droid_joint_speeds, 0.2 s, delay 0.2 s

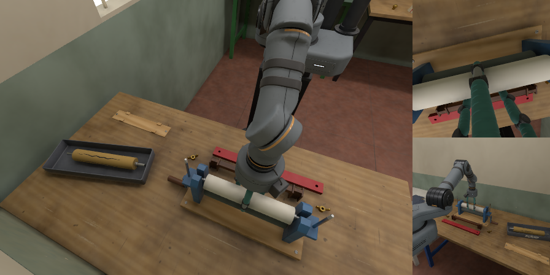R joints 30 -41 58 70 -16 60 -35, 655 18 131, 0 0 -100, 51 -86 0, 67. Torso joints 826. Base. Camera 892 7 690, -54 -27 -80, -41 91 -2

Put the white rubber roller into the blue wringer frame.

[-0.01, 0.02, 0.02, -0.02, 0.00, 0.00, -0.01, 0.54, 0.000, 0.000, 0.000, 0.00]
